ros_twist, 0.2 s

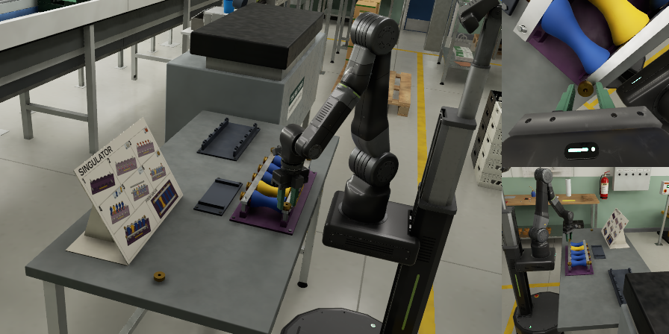R 297 154 89, 0 0 -100, -63 -78 1, 40. Base. Camera 86 1586 916, 21 -87 -44, -96 -27 9

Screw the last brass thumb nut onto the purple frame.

twist: {linear: {x: 0.011, y: 0.016, z: 0.091}, angular: {x: 0.02, y: 0.00, z: 0.13}}
gripper: {position: 0.040}
cmd_vel: {linear: {x: 0.000, y: 0.000}, angular: {z: 0.00}}
